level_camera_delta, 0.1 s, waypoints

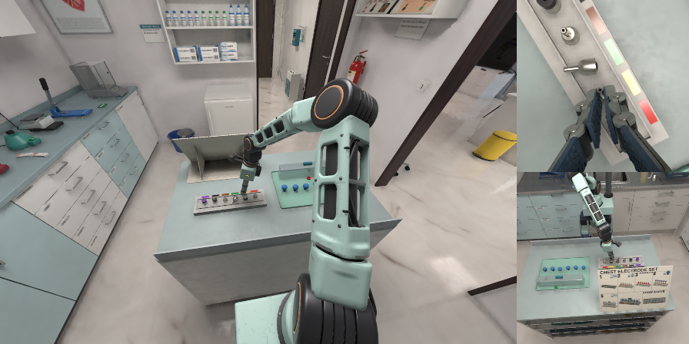R -70 628 547, -21 98 2, 12 1 99, 7. Base. Camera 1571, 0 68 73, 100 0 0

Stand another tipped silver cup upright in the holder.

R508499499504499530493 B500500500
